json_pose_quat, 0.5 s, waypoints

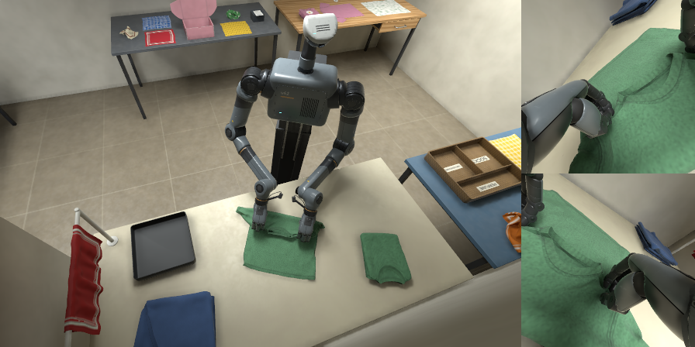R 513 -74 21, 3 1 -100, 100 0 3, 9, tips 17 36 122, 25 61 124, 6 62 124, -14 61 121. L 520 129 23, 3 -1 -100, -100 1 -3, 0, tips 18 -52 115, 25 -57 122, 6 -59 121, -14 -64 121. Base. Camera 1076 -12 1252, -58 -9 -81, -20 98 4
{"right": {"position": [0.513, -0.074, 0.021], "rotation": [0.009, 0.706, 0.708, 0.014], "gripper": 0.009, "thumb": [0.017, 0.036, 0.122], "index": [0.025, 0.061, 0.124], "middle": [0.006, 0.062, 0.124], "ring": [-0.014, 0.061, 0.121]}, "left": {"position": [0.520, 0.129, 0.023], "rotation": [0.009, -0.703, 0.711, -0.015], "gripper": 0.000, "thumb": [0.018, -0.052, 0.115], "index": [0.025, -0.057, 0.122], "middle": [0.006, -0.059, 0.121], "ring": [-0.014, -0.064, 0.121]}, "base": [0.000, 0.000, 0.000]}

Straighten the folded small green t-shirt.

{"right": {"position": [0.507, -0.074, 0.021], "gripper": 0.000, "thumb": [0.021, 0.064, 0.110], "index": [0.023, 0.043, 0.118], "middle": [0.006, 0.053, 0.121], "ring": [-0.014, 0.057, 0.121]}, "left": {"position": [0.514, 0.129, 0.022], "rotation": [0.009, -0.703, 0.711, -0.014], "gripper": 0.001, "thumb": [0.021, -0.066, 0.109], "index": [0.023, -0.040, 0.116], "middle": [0.006, -0.051, 0.120], "ring": [-0.014, -0.056, 0.121]}, "base": [-0.001, 0.000, 0.000]}
